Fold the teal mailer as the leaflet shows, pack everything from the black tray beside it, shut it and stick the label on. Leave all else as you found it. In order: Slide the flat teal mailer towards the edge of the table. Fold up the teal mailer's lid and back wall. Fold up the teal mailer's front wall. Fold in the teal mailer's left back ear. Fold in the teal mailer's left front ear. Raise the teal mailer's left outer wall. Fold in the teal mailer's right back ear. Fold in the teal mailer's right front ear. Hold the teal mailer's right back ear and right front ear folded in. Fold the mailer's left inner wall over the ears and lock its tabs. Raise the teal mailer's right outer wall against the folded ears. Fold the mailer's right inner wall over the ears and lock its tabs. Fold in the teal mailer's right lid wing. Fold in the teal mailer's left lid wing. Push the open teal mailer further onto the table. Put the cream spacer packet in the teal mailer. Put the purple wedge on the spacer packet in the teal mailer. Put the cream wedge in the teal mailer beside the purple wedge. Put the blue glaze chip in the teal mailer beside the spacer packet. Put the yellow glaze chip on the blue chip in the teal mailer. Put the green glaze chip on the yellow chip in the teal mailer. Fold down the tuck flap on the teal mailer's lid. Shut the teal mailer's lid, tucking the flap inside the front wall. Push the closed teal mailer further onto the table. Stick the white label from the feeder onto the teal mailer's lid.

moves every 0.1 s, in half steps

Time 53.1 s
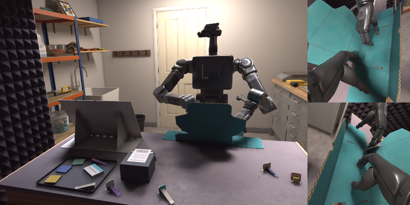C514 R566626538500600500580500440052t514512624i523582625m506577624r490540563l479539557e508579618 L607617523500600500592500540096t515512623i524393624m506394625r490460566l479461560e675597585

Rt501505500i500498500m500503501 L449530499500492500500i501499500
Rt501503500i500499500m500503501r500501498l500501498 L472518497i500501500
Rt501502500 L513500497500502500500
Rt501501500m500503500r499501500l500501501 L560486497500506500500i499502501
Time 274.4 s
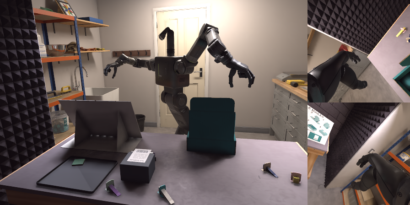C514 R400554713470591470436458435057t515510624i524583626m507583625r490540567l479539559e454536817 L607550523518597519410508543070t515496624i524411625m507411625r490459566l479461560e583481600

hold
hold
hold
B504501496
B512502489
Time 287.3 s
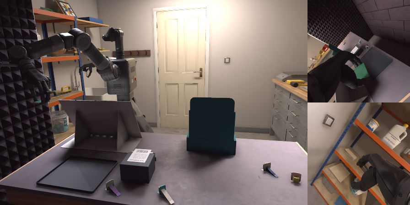C514 R335554748458591494410458486057t515510624i524583626m507583625r490540567l479539559e440536799 L372551480507600502412505547045t515487624i524427626m506427625r490457556l478459551e399485548

L464480504500524500500
L485492504500510500500
hold
L500498500
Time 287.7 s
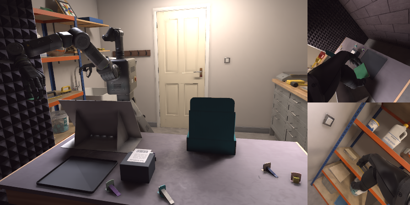C514 R335554748458591494410458486057t515510624i524583626m507583625r490540567l479539559e440536799 L366548481508600502420505559045t515487624i524427626m506427625r490457556l478459551e398485549

hold
hold
B498500502
B492498509
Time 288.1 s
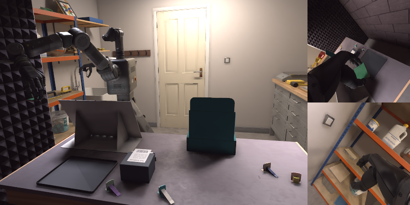C514 R335554748458591494410458486057t515510624i524583626m507583625r490540567l479539559e440536799 L366548480508600502420505559045t515487624i524427626m506427625r490457556l478459551e398485549

B484496520
B476494531
B467493541
B460490549
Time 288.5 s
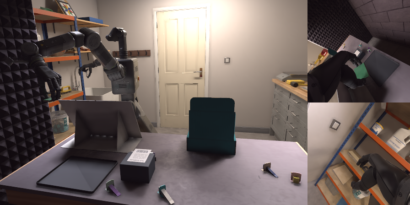C514 R337555741459591490412458479057t515510624i524583626m507583625r490540567l479539559e439536801 L391548477508600502415506552045t515487624i524427626m506427625r490457556l478459551e419485547

B454488557
B449487564
B445486568
B443484572
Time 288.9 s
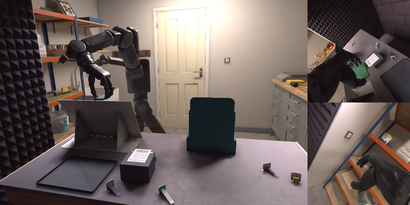C514 R346554726462591483417458463057t515510624i524583626m507583625r490540567l479539559e434536804 L449548476507600504407505535045t515487624i524427626m506427625r490457556l478459551e462485551

B441483575
B440484576
B440484575
B442484573
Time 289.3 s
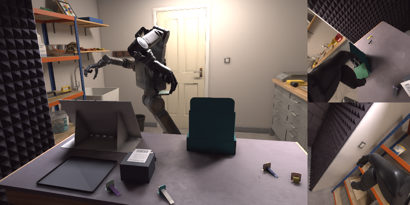C514 R361554710466591475428458445057t515510624i524583626m507583625r490540567l479539559e429536806 L517548490506600505401505513045t515487624i524427626m506427625r490457556l478459551e512485566

B446485568
B448486565
Lt502484498i498508498m500507498 B454488558
B461490548
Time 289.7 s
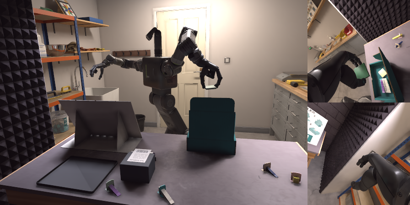C514 R376554700472591468440458432057t515510624i524583626m507583625r490540567l479539559e423536806 L571548514504600506400505494045t515487624i524427625m506427625r490457556l478459551e552485587

B468492540
B475495531
B483497521
B492498510
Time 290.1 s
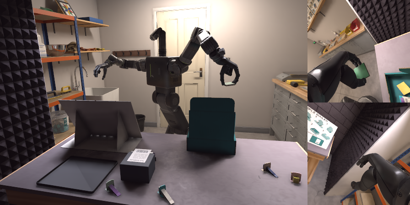C514 R384554696475591466447458427057t515510624i524583626m507583625r490540567l479539559e420537806 L596548530504600506401505484045t515487624i523427625m507427625r490457556l478459551e570485600

hold
hold
hold
hold
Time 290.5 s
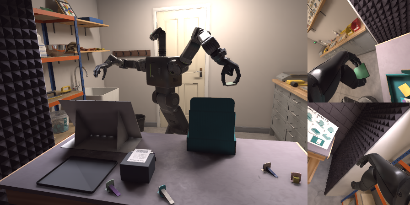C514 R383554695475591466447458426057t515510624i524583626m507583625r490540567l479539559e420536806 L597548530504600507401505484045t515487624i523427625m507427625r490457556l478459551e571485601

Lt500484498
hold
hold
hold
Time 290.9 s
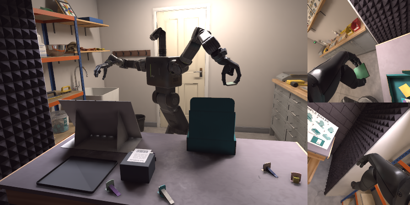C514 R384554696475591466447458426057t515510624i524583626m507583625r490540567l479539559e421536806 L597548531504600507401505484045t515487624i523428625m507427625r490457556l478459551e571485601

L492510494500514500500
L488524489499530502500
L482534487499540502500
L482534487499540502500
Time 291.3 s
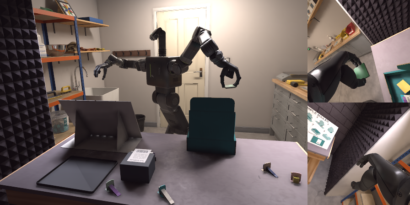C514 R384554695475591466447458426057t515510624i524583626m507583625r490540567l479539559e421536806 L596552529504600506400504500045t515487624i523428625m507427625r490457556l478459551e573484603

L480536486499540502500
L481536484499540502500
L479538483499540502500
L481538484499540502500e513502505
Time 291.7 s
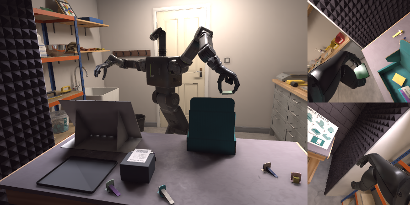C514 R384554695475591466447458426057t515510624i524583626m507583625r490540567l479539559e421536806 L593558526505600505403503524045t515487624i523428625m507427625r490457556l478459551e577485604

L481540484498540504500
L481538484498540504500
L479538483499540502500
L479538483497538501500
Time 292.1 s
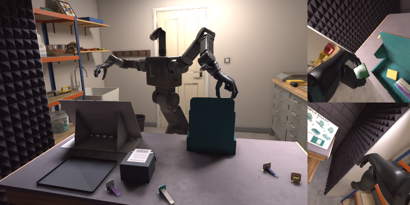C514 R384554695475591466447458426057t515510624i524583626m507583625r490540567l479539559e421536806 L589567523504600503413502549045t515487624i523428625m507427625r490457556l478459551e580486605

L479540485497538501500
L479538485499540502500
L479538485499540502500
L481538484498540504500
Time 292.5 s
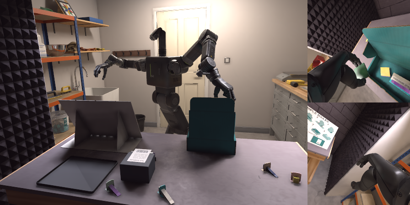C514 R384554695475591466447458426057t515510624i524583626m507583625r490540567l479539559e421536806 L585576519503600501431502573045t515487624i523428625m507427625r490457556l478459551e584490604

L481538484498540504500e518522496
L481538484499540502500
L481538484499538502500
L481536484499538502500
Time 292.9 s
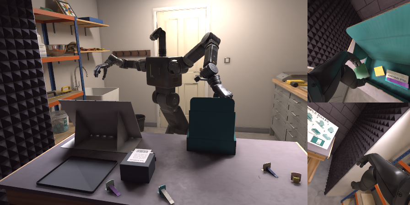C514 R384554695475591466447458426057t515510624i524583626m507583625r490540567l479539559e421536806 L582583516502600500451501587045t515487624i523428625m507427625r490457556l478459551e588495603

L484536483499538502500
L485540481499536502500
L485562472497524501500
L486580466t500484498i500507499
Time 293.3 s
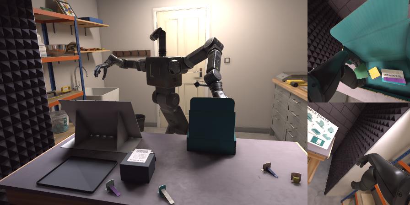C514 R384554695475591466447458426057t515510624i524583626m507583625r490540567l479539559e421536806 L579591512501600500473501596045t515487624i523428625m507427625r490457556l478459551e592504600

L490562475
L495526488
hold
hold
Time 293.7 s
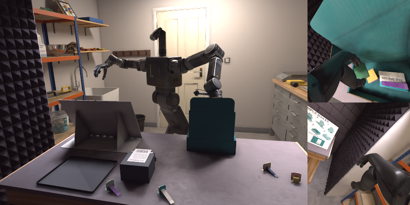C514 R384554695475591466447458426057t515510624i524583626m507583625r490540567l479539559e421536806 L577601508501600499476501597045t514487624i524427625m507427625r490457556l478459551e592511596

L499494502
hold
hold
L498536499
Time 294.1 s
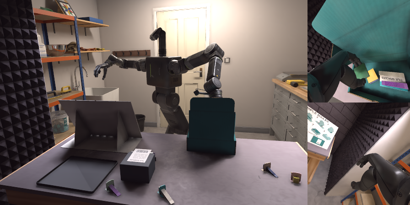C514 R384554695475591466447458426057t515510624i524583626m507583625r490540567l479539559e421536806 L577601508501600499475502597045t514487624i524427625m507427625r490457556l478459551e592511596

L497572501
L498590504
L498578499
L498560499
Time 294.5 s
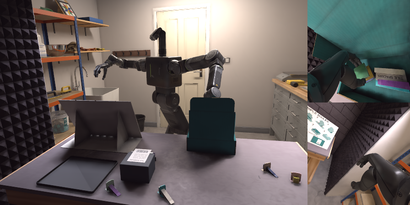C514 R384554695475591466447458426057t515510624i524583626m507583625r490540567l479539559e421536806 L577616508501600499475501597045t514487624i524427625m507427625r490457556l478459551e593523594

L497544501
L499522502
hold
hold
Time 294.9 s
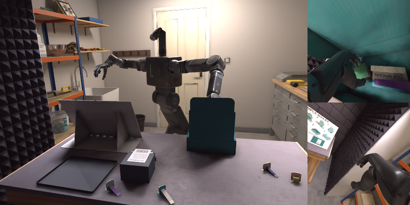C514 R384554695475591466447458426057t515510624i524583626m507583625r490540567l479539559e421536806 L578622508501600499475501597045t514487624i524427625m507427625r490457556l478459551e594529593

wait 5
Lt501492499i500504499m500504499
Lt500501500i500501500m500501500
Li500499500m500499500
Lt500501500i500498500m500498500
Lt500501500i500497500m500497500
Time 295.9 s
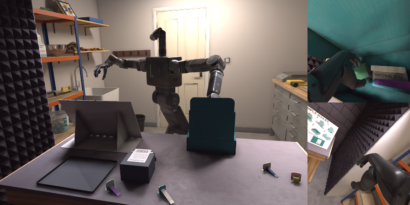C514 R384554695475591466447458426057t515510624i524583626m507583625r490540567l479539559e421536806 L578622508501600499475501597049t514489624i524426625m507425625r490457556l478459551e594529593

Lt500502500i500497500m500497500
Lt500507500i500489500m500490500r500500503l500500502
Lt501504500r500501503l500501503
Lt501501500i500493500r500502507l501502506
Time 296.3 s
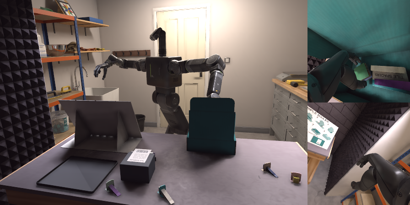C514 R384554695475591466447458426057t515510624i524583626m507583625r490540567l479539559e421536806 L578622508501600499475502597064t514494624i524416625m507416626r490458558l478459553e594529593

Lt501498500r500501504l500501504
Ll500500502
Lr500500502l500500502
L499484502t500499500
L497458501r500500502e489456499
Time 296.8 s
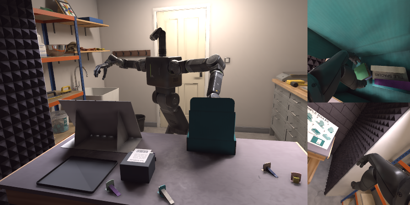C514 R384554695475591466447458426057t515510624i524583626m507583625r490540567l479539559e421536806 L578622508501600499475501597063t515492624i524415625m507415625r490459563l478460557e594528593

L497434501r500500502l501500502
L496428500
L497432501
L499434502r500501501
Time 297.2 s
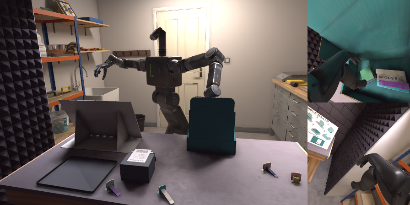C514 R384554695475591466447458426057t515510624i524583626m507583625r490540567l479539559e421536806 L578610508501600498475502597062t515492624i524415625m507415625r490459565l479461559e592516594

L499446502
L499472502
L497492501502500501500
hold
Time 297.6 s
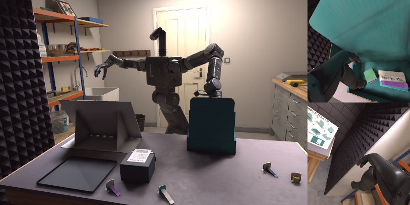C514 R384554695475591466447458426057t515510624i524583626m507583625r490540567l479539559e421536806 L578602508501600499475501597062t515492624i524415625m507415625r490460566l479460559e591511596

hold
L498456508t500497500i500502500m499502500
L497420519t500492500i499503500m499504499
L496414534t500498500i500502500m500502500
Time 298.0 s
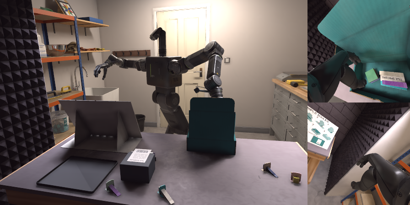C514 R384554695475591466447458426057t515510624i524583626m507583625r490540567l479539559e421536806 L578595509500600499475501597058t515489624i524416625m506416625r490460566l479460559e591506598

L494442548
L494458553
L494460555
L493450572e492428556
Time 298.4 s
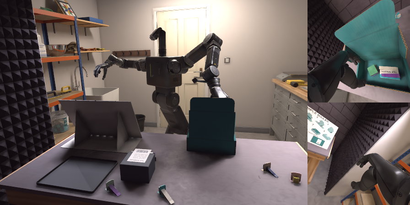C514 R384554696475591466447458426057t515510624i524583626m507583625r490540567l479539559e421536806 L577585519500600499475501597057t515489624i524417626m507417625r490460566l479460559e591494606

L492438592e489418575
L492432606e507428593
L491434603e535456600
L494456569e536484570
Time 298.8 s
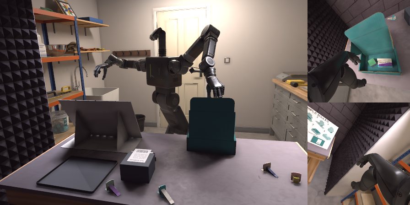C514 R384554695475591466447458426057t515510624i524583626m507583625r490540567l479539559e420536806 L575573538500600498475502597057t515489624i524417626m507417625r490460566l479460559e592480623

Le520498530
hold
L496502494
hold
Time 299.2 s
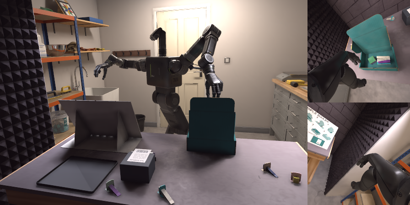C514 R384554695475591466447458426057t515510624i524583626m507583625r490540567l479539559e420536806 L576571541500600499475501597057t515489624i524417626m507417625r490460566l479460559e595480627

L496498500
L492498498500502500500e506508496
L482500491501508498500e516520490
L471502481502516496500e525534481
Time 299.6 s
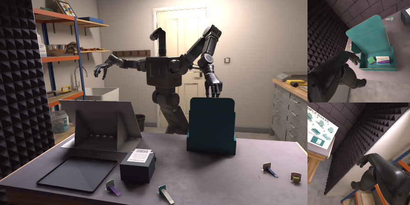C514 R384554696475591466447458426057t515510624i524583626m507583625r490540567l479539559e421536806 L575571541500600499476501597057t515489624i524417626m507417625r490460566l479460559e596482626

L457502474504522496500e531548473
L446498469505528494500e535562466
L432494466505534494500e537576458
L424486468504538496500e532588454
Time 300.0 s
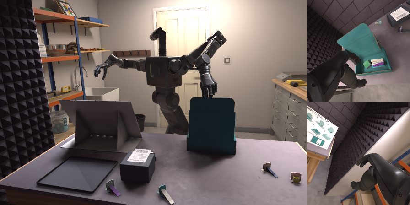C514 R384554695475591466447458426057t515510624i524583626m507583625r490540567l479539559e421536806 L565571536504600502495498600057t515489624i524417626m507417625r490460566l479460559e603493620

L414476470505544498500e524598447
L410466475505548498500e514604442
L407454480504552500500e498604436
L408446487504554500500e487602437
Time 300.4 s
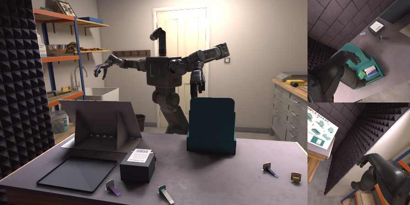C514 R384554695475591466447458426057t515510624i524583626m507583625r490540567l479539559e421536806 L548565531506600504526495596057t515489624i524417626m507417625r490460566l479460559e606513609

L412442496504556502500e474596440
L419438506502558505500e461588440
L428438511501556507500
L436440515499554506500
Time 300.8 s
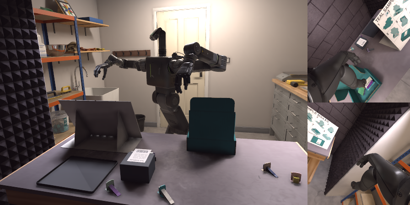C514 R384554695475591466447458426057t515510624i524583626m507583625r490540567l479539559e421536806 L532553531505600503561494579057t515489624i524417626m507417625r490460566l479460559e599530597

L446446518499550506500
L457454519497544505500
L468462515497536505500
L478474512497526505500
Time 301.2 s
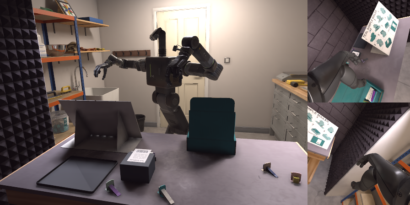C514 R384554695475591466447458426057t515510624i524583626m507583625r490540567l479539559e421536806 L524545534502600501580498559057t515489624i524417626m507417625r490460566l479460559e589539589

L487484507498516504500
hold
hold
hold
hold
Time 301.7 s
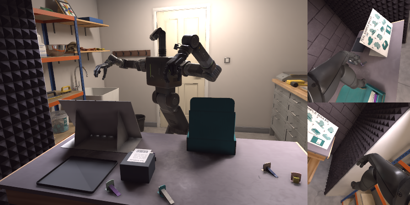C514 R384554695475591466447458426057t515510624i524583626m507583625r490540567l479539559e421536806 L522542535500600500586500551057t515489624i524417626m507417625r490460566l479460559e587540588

Ri500502500
Rt500494501i499508501m499505501r500499506l500499501
Rt500486501i498515501m499513501r499503528l501498516
Rt500481499i498519499m498519500r497531551l499512540
Rt500484498i498514498m498518499r496563547l494545546
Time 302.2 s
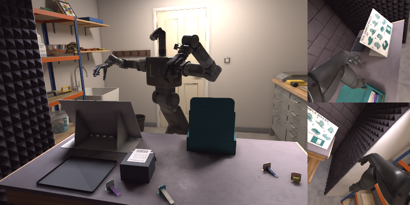C514 R384554695475591466447458426090t515495625i522601626m505598626r488553609l479541589e421536806 L522542535500600500586500551057t515489624i524417626m507417625r490460566l479460559e587540588

Ri499507498r498563525l492566525
Rr500537504l492553503
Rr501514498l499525494
Rt500499500m500501500l501507497
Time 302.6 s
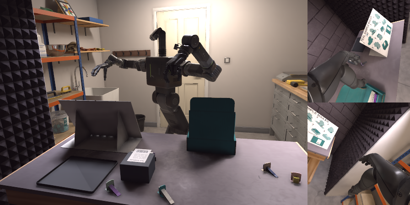C514 R384554695475591466447458426096t515488623i521606624m504606625r487605622l471603603e421536806 L522542535500600500586500551057t515489624i524417626m507417625r490460566l479460559e587540588

Rl501502499
B500502500
B500506501
B499513502
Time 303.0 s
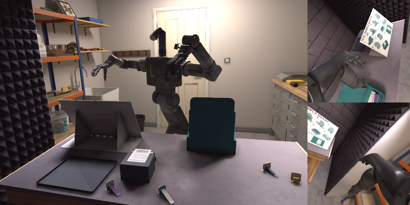C514 R384554695475591466447458426096t515488623i521606624m504606626r487606622l472604602e421536805 L522542534500600500586500552057t515489624i524417626m507417625r490460566l479460559e588540587

B499520503
L505502494 B499527503
B499533504
B499539505
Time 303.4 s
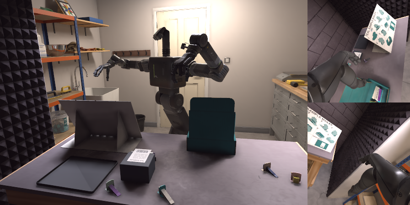C514 R391554685476591465448458426096t515488623i521606624m504606626r487607622l472604602e427537796 L531542526500600500585500552057t515489624i524417626m507417625r490460566l479460559e596540580

B498543505
B498549506
B498553507
B498556507
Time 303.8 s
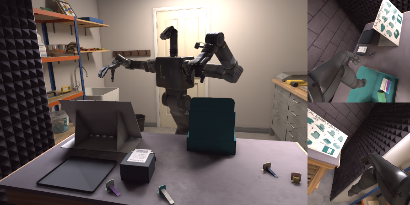C514 R405554668476591465449458425096t515488623i521606624m504606626r487607622l472604602e439536779 L548542511500600500584500554057t515489624i524417626m507417625r490460566l479460559e612540566

B497559507
B497561508
B497563508
B497565508
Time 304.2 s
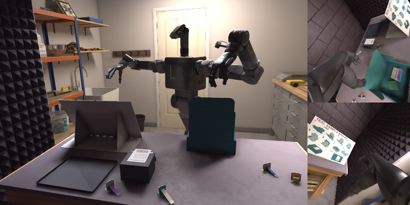C514 R426554643477591464451458424096t515488623i521606624m504606626r487607622l472604602e455536758 L573542490500600500583500556057t515489624i524417626m507417625r490460566l479460559e633540549

B497565508
B498564508
B498563508
B497561508
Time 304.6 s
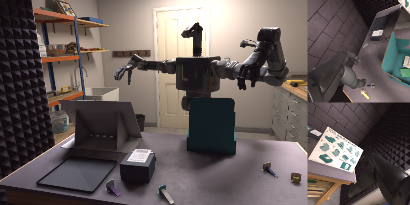C514 R447554619478591464453458422096t515488623i521606624m504606626r487607622l472604602e472536736 L597542470500600500581500558057t515489624i524417626m507417625r490460566l479460559e655540531

B497558507
B498556507
B498552506
B498548506
